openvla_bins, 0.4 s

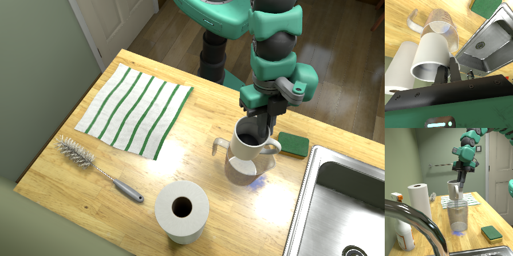R 168 6 606, 11 75 66, 95 -27 14, 7. Camera 1699, 1 -46 -89

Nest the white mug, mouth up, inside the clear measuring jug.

136 131 128 128 128 128 0
